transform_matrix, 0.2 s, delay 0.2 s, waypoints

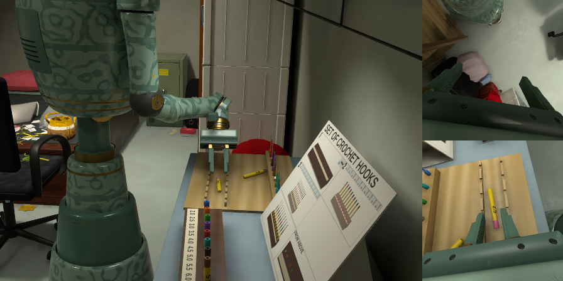R 240 -321 49, -40 -54 -75, -81 59 0, 30. L 300 211 83, 0 0 -100, 0 100 0, 110. Base. Camera -597 -1326 566, 59 74 -31, 78 -62 2
right matrix: -0.439 -0.807 -0.396 0.240 -0.603 0.591 -0.535 -0.321 0.666 0.004 -0.746 0.049; gripper: 0.030
left matrix: -1.000 0.000 -0.001 0.300 0.000 1.000 0.000 0.211 0.001 0.000 -1.000 0.083; gripper: 0.110
base: 0.000 0.000 0.000

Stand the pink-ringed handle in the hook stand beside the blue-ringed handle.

right matrix: -0.440 -0.806 -0.396 0.239 -0.604 0.591 -0.534 -0.320 0.665 0.004 -0.747 0.035; gripper: 0.017
left matrix: -1.000 0.000 -0.001 0.300 0.000 1.000 0.001 0.210 0.001 0.001 -1.000 0.083
base: 0.000 0.000 0.001
